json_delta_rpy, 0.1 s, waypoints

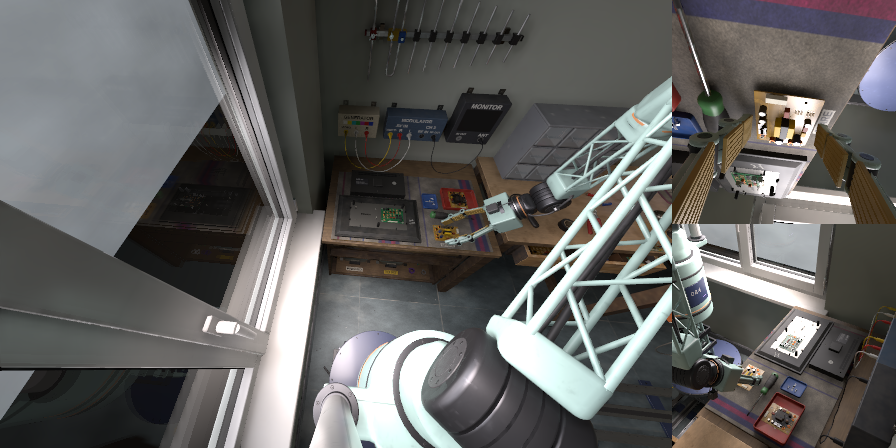R 597 -230 43, 0 64 -76, -100 1 0, 90. Camera 49 217 882, 54 5 -84, 9 -100 0

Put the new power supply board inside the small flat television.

{"arm": {"position": {"x": -0.2, "y": -0.3, "z": 0.6}, "rotation": {"roll": -0.2, "pitch": 0.1, "yaw": -0.6}, "grip": 0.39}}
